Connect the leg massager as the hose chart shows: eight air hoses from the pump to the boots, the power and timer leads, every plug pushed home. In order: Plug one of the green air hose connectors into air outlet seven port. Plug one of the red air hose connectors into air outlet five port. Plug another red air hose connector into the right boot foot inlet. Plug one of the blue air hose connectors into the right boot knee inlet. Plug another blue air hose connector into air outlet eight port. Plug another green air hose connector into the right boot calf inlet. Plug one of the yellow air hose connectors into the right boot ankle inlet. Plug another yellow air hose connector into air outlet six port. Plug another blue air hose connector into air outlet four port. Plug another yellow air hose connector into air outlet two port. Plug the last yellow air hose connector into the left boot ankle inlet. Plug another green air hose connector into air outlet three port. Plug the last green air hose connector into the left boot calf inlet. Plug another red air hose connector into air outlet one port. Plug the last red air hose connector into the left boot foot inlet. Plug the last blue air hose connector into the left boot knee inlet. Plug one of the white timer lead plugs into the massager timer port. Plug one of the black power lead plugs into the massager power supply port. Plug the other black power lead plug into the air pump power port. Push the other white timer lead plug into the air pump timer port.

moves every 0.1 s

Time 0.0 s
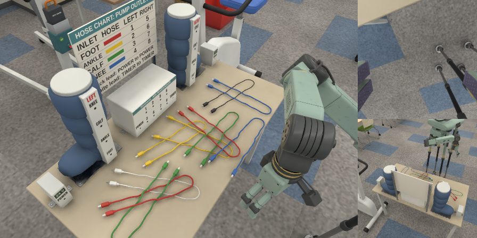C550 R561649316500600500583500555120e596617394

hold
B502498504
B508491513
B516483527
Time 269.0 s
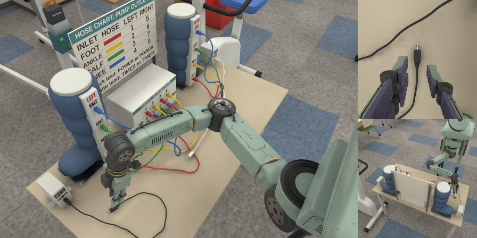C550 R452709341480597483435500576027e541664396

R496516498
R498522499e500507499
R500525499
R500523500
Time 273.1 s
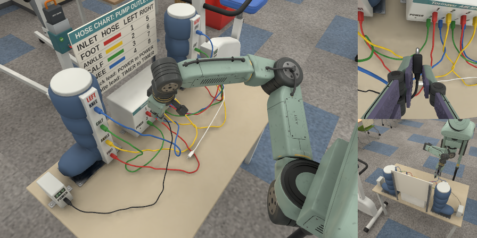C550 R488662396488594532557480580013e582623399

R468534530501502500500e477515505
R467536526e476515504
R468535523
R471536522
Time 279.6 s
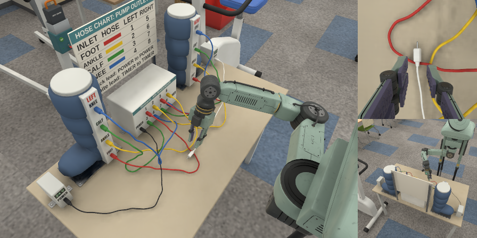C550 R523707400484597479421500561027e619666394

hold
hold
R497501498
R495503495501500500500
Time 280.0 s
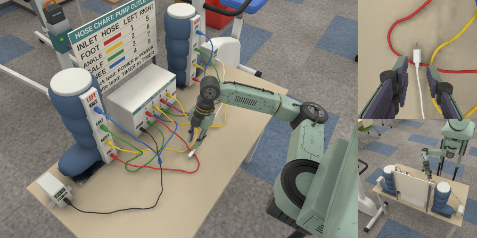C550 R522707400484597479421500561027e619666394

R496510496
R498516498
R500522499500499500500
R500524500e503511497
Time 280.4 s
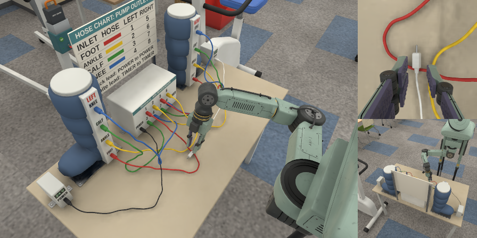C550 R521715399484597480420500560027e619669394

R500523500e503510497
R500519500e501508498
R500512500
R500506500
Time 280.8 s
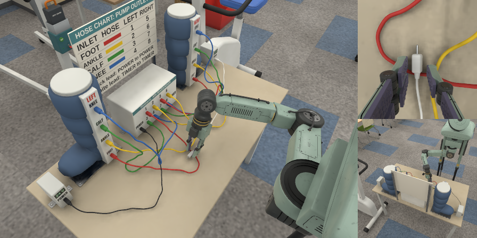C550 R521722399484597480420500560027e619673393

hold
hold
hold
hold
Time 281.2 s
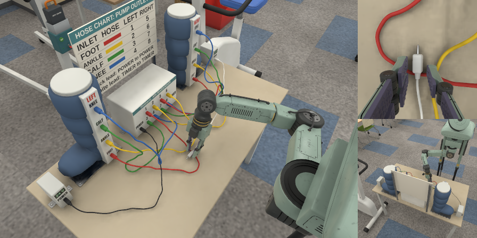C550 R521722399484597480420500560027e619673393

R501500501502501499500
R501500503504501497500
R501500503505501496500
R501500502504501497500
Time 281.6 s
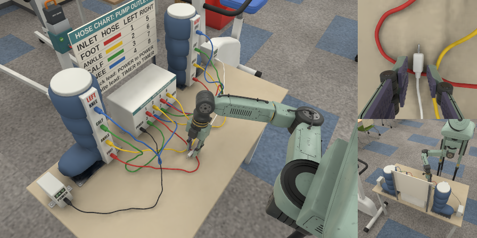C550 R522722399488598485421500562027e618671394

R501500502502501498500
R500500501501500499500
R500500500
hold
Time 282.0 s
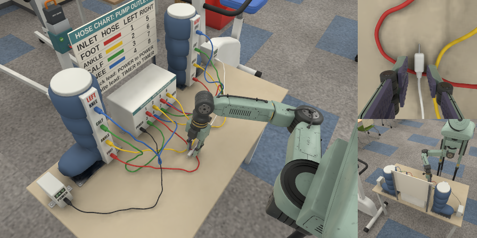C550 R522722400489599487421500562027e618670395

hold
R499501500
R498503500501500499500
R497504501
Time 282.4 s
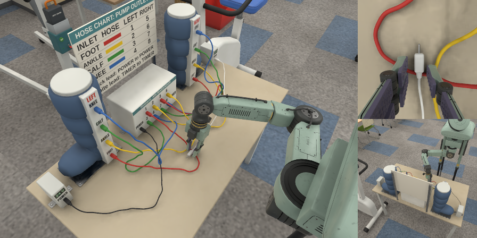C550 R522722400490599488421500562027e617670395

R497504501501501499500
hold
hold
hold
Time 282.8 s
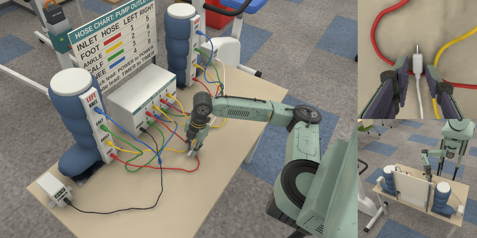C550 R521723400490599489422499562026e616670395

R500503499500499500479
hold
hold
hold
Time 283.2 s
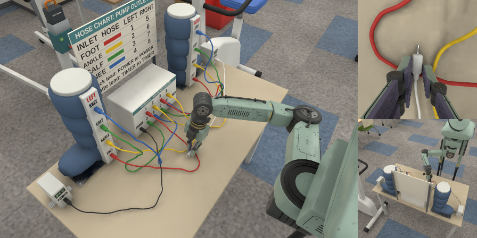C550 R521723400490599489421499562014e616670395

hold
hold
hold
hold
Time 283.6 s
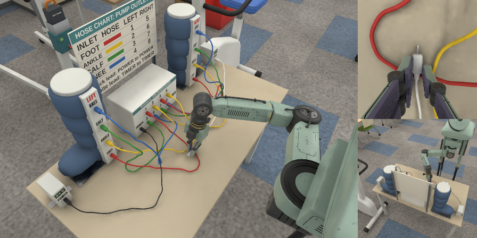C550 R521723400490599489421499562013e616670395

R500499500
R500495500
R500484501
R500468501500501500500e499482503
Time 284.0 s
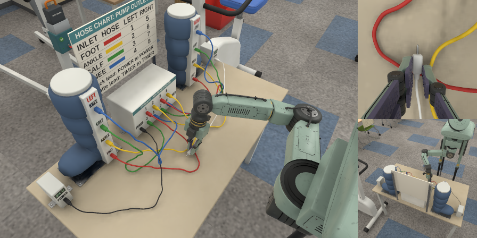C550 R521718400490599489421499562013e616669395

R500454506499504499500e496473505
R499443516498509498500e492467506
R498444530496517498500e488468507
R497453545494525498500e486473506
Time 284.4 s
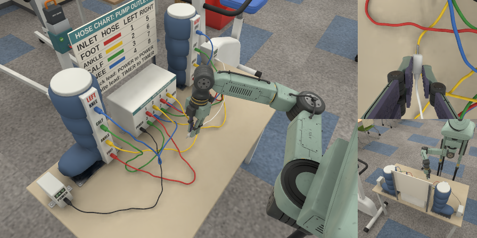C550 R520696409490599487434504575013e613656398

R497465556493531497500e483479506
R497477562492535498500e479483507
R497485566492537499500e478488506
R497487567492538500500e474489507
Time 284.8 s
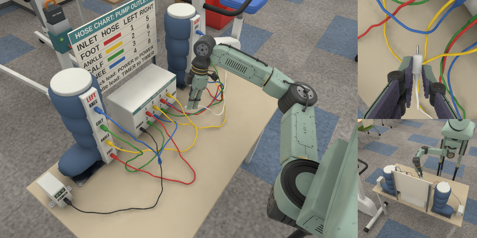C550 R519686435484597480478517596013e605649401

R497488565493537500500e473490505
R498487566493538501500e469489505
R499489564494537503500e468492504
R498490562495536504500e462491504
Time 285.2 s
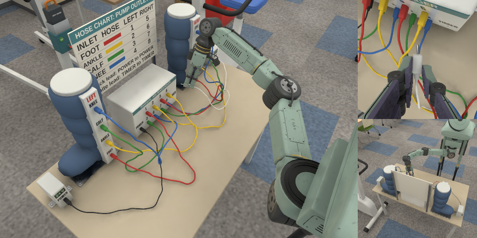C550 R518680462470593480529528591013e591645403

R497500551496532503500
R494515533497524503500
R493532517499517502500
R492544501500509501500
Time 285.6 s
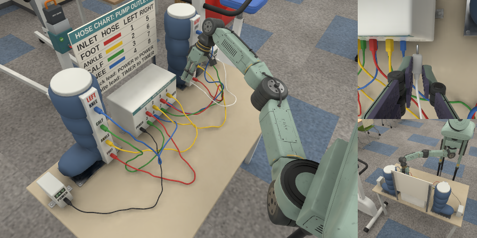C550 R516688474462592487554534577013e581647404

R492551490e524530500
R492553485e521529499
R493547484e517527498
R494538487e510521499
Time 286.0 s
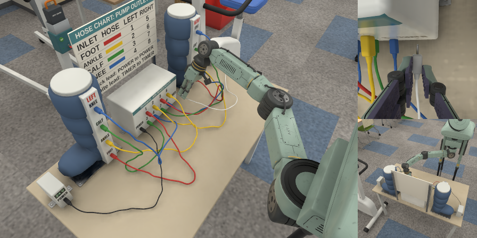C550 R512709468462591488555534576013e590659404

R496526491
R498514496
R500507498
hold
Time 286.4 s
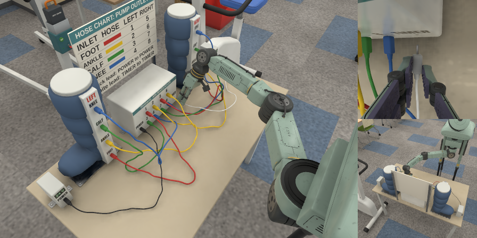C550 R512715466461591487555534576013e592663403

hold
hold
R499499501
R498499501
R496500502500499501500
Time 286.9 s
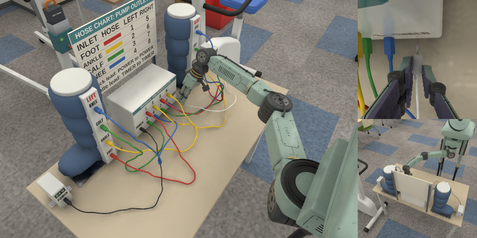C550 R511714466461591487555534576013e591663403

R495500503
R494500504
R494500504
R496500503501500500500
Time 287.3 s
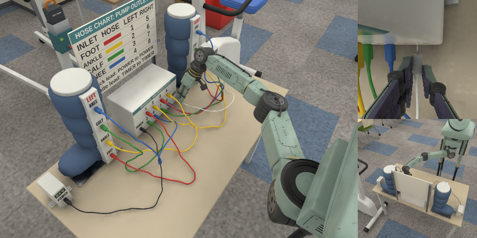C550 R509714468461591487554534577013e587663404

R498500502
hold
hold
R498499502
R496499503
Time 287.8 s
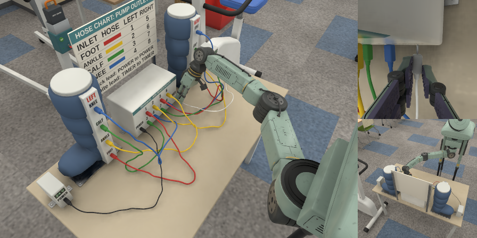C550 R509714468461591487554534577013e586663404

R493500505501499501500
R490500507
R488500508
R487500508502502502500
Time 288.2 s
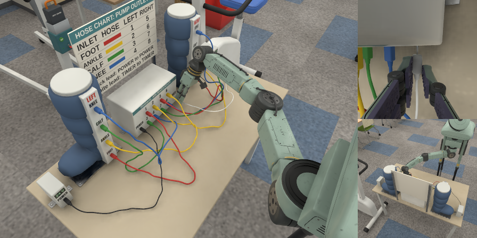C550 R509714468463592484553535578013e582662404

hold
hold
R489501507
R490501506
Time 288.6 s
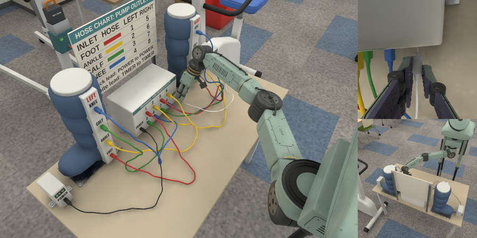C550 R509714469464592484553535577013e581662404

R491501505
R492501504
R492501504
hold
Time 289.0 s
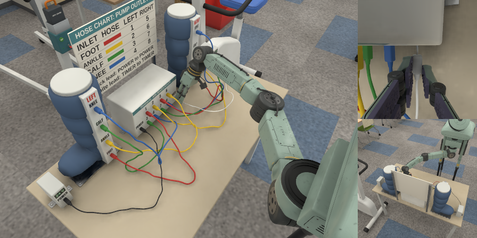C550 R509714468463592485553534577013e584662404

hold
R492501504503502504500
R491501504504503505500
R489502506504504506500
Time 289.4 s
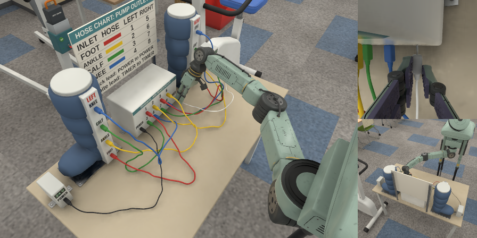C550 R509714468460591487554534577013e586663404

R487501507504504506500
R487501508504503505500
R486501509
hold
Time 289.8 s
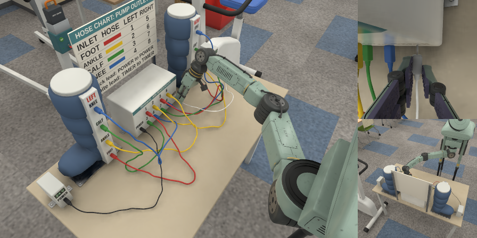C550 R509715468459590488554535577013e587664404

hold
R487501508
R489501507
R490501506
R491501505e505499500
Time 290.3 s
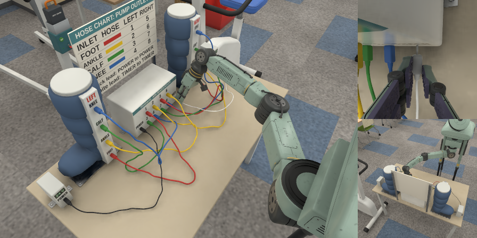C550 R509715468459590489554534577013e589665403

hold
hold
hold
R491500505
R492500504
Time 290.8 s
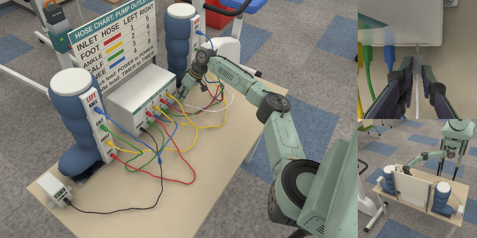C550 R509715468458590489554534577013e590664403

R495500503
R498500501
R500500499
R503500497
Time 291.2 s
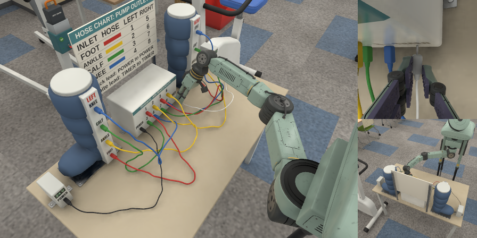C550 R509715468456589491554534577013e592665403

hold
R503500499
R501500499
hold
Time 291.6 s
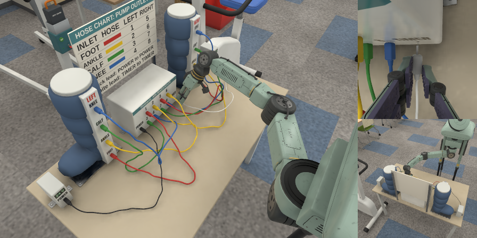C550 R510715467456589492554534577013e594665403

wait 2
R499501500
R499502501499499499500
R498502501
R498502501
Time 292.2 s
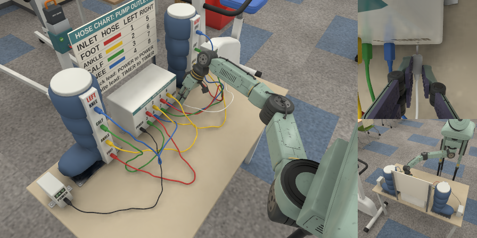C550 R509715467456590490554535577013e593665403

R499501500500500499500
hold
R498500501
R497500503
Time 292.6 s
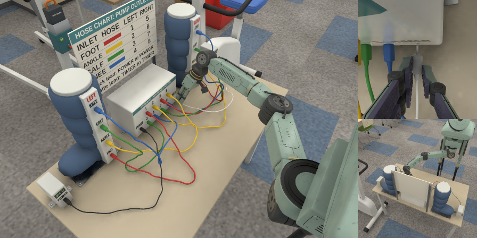C550 R509716467457590490554534577013e592665403

R496500503
R496500503
hold
hold
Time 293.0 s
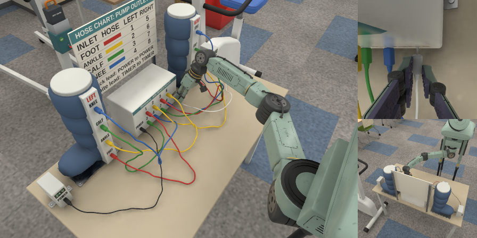C550 R508715468458590490554534577013e589665403

hold
R497501502
R496501503501499501500
R493501505
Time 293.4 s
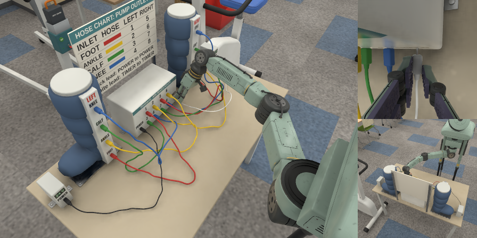C550 R507715469457590490553534577013e589665403

R490500506
R491500506
R490501506
hold
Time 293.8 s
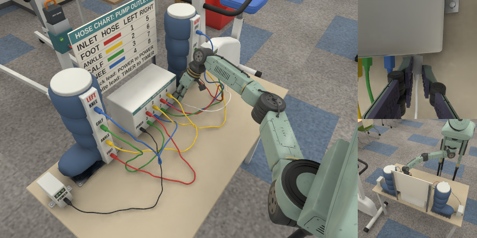C550 R507715469459590488553534578013e585664404

hold
R494502504
R495502503
R496502502
R497502501
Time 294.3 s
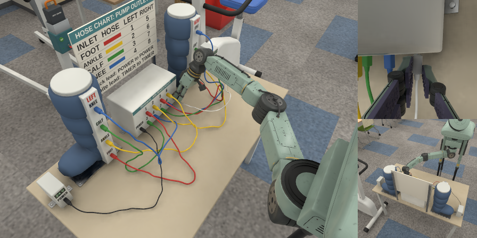C550 R507715469458590489553534578013e586664404

hold
hold
R496501502501500502500
R496502502502501503500
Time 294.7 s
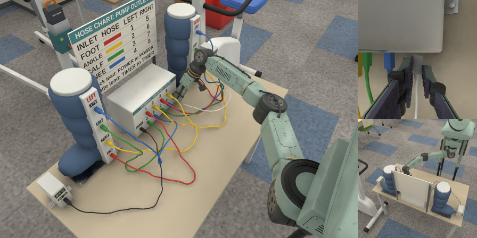C550 R507715469457590489553534578013e587665404

R495502502503502504500
R493502503503502505500
R493502504503502504500
R492502504
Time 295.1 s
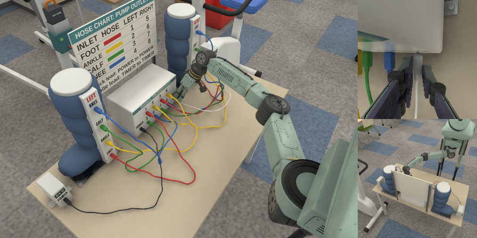C550 R507715469455589492553534578013e590666403

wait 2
R494502504
R495502503
R496502502
R497502501
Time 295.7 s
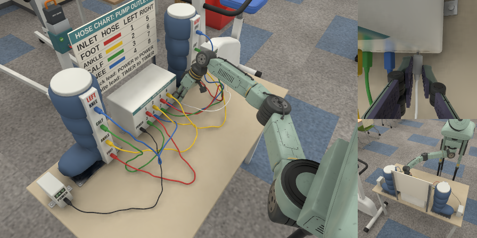C550 R507715469454588493553534578013e591666403

hold
R497502501e503499500
hold
hold
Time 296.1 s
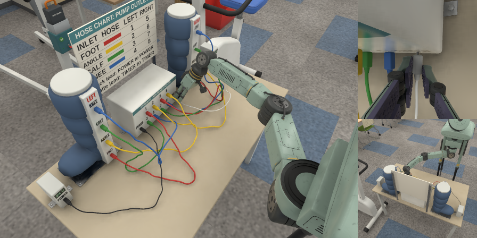C550 R507715469454588493553534578013e591666403

R497502501501501501510
hold
hold
R500501500500500500500
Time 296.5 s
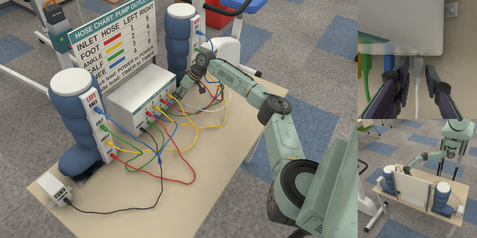C550 R506716469453588494553534578023e591666403

R501499500
R501499500498500498490
R501499500497499496500
R501499500497499496500
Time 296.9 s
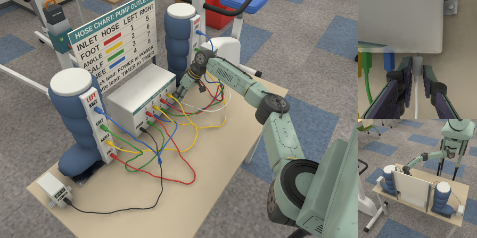C550 R506716469456589491554534577014e589665403

R500499500497500496500
R500500500498500497500
R500500500499500498500
hold
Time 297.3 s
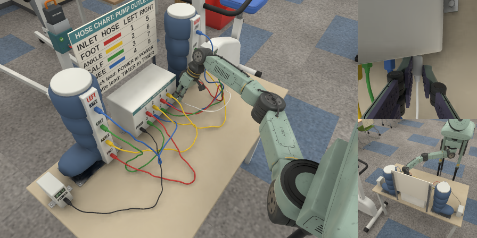C550 R506715469459591488555534576014e585664404

hold
R501500500500500500493
hold
hold
hold
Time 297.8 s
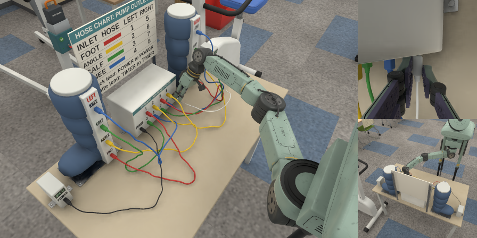C550 R506715469459591488555534576013e585664404

hold
hold
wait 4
R500500501
R499501501501500501500
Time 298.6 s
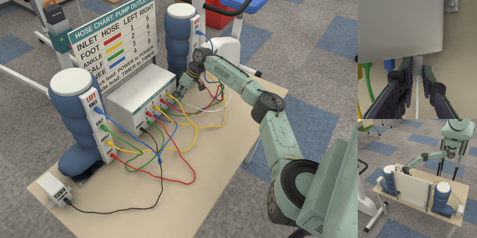C550 R506715469459591488555535576013e585664404

R497501502501501501500
R495501504501501501500
R494501504501501501500
R493501505
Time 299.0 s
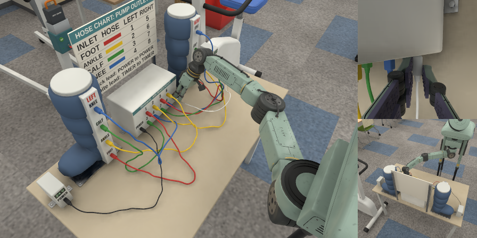C550 R506715470458590489555535576013e585664404

hold
R496501503
R498501501
R500501500
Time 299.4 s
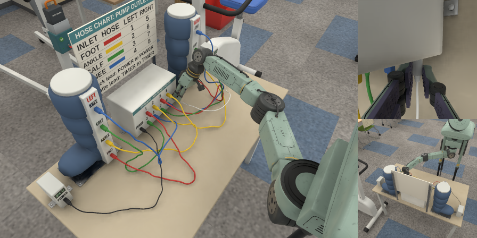C550 R505716470458590489555535576013e585664404

R501501499
R502500499
R502500499
hold
hold
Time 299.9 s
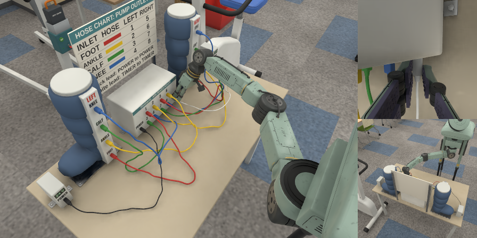C550 R505716470457590490555534576013e586665404

R502500499500500500514
hold
hold
R499500499
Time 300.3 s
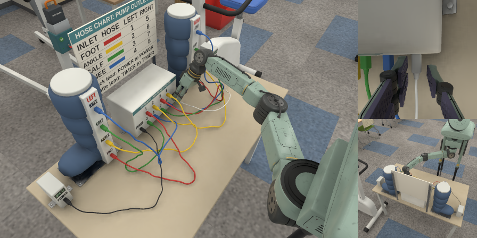C550 R506716470457590490555534576027e587665404

hold
hold
R501498500
R502496500
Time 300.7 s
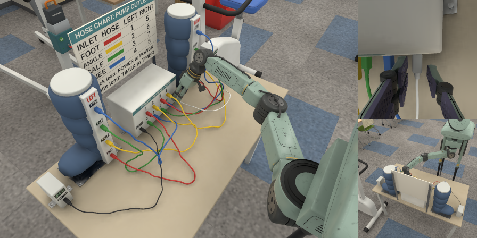C550 R506715469457590490555534576027e587665404

R507488500
R515477499500500499500e512487500
R525464495502500498500e526479498
R532456488505500496500e537475496
